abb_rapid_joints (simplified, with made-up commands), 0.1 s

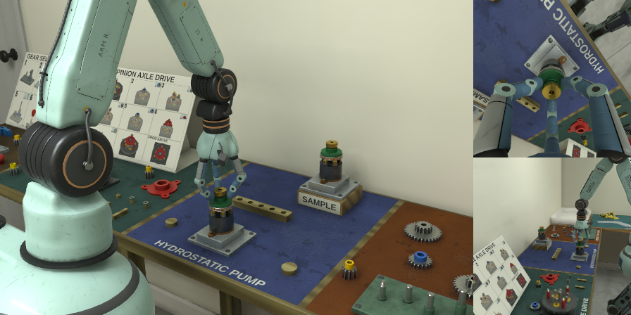R joints 6 13 133 2 27 -113, 334 -35 128, 1 0 -100, -27 96 0, 35, tips 0 -26 147, 22 12 147, -22 13 146. Torso joints 283. Base. Camera -508 -736 657, 73 57 -38, 60 -80 -3
MoveAbsJ [5.8,12.5,132.5,1.9,27.1,-113.3], v10, fine, tool0;
g_MoveTo 35.3;
Set_thumb [0.0,-25.9,147.0];
Set_index [22.2,12.4,146.7];
Set_middle [-22.3,12.7,146.3];
Set_torso [282.8];
Set_base [0.0,0.0,0.0];

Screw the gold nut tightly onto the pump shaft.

MoveAbsJ [5.5,12.5,132.6,1.0,27.0,-133.6], v40, fine, tool0;
g_MoveTo 33.6;
Set_thumb [0.0,-22.9,147.0];
Set_index [19.8,11.5,146.7];
Set_middle [-20.3,11.7,146.7];
Set_base [-0.1,-0.1,0.0];
